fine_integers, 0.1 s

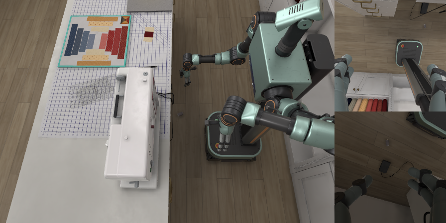R 450 -269 683, 8 6 -100, -45 89 2, 62, tips 0 -40 145, 12 39 146, -12 39 146. L 314 327 1247, 0 0 -100, 0 -100 0, 126, tips 0 75 145, 12 -74 147, -12 -74 147. Camera 502 636 2171, 4 -40 -92, -100 -3 -4
45019,-26867,68338,-7023,29703,666,6182,0,-4006,14531,1152,3882,14632,-1151,3891,14638,31369,32659,124712,31409,1,-26,12610,0,7514,14544,1151,-7410,14653,-1152,-7410,14652

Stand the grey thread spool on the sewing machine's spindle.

45070,-27008,67112,-7052,29747,419,6210,0,-4022,14510,1151,3887,14625,-1152,3913,14622,31363,32638,124714,31411,1,-16,12610,0,7514,14545,1151,-7410,14652,-1152,-7410,14652
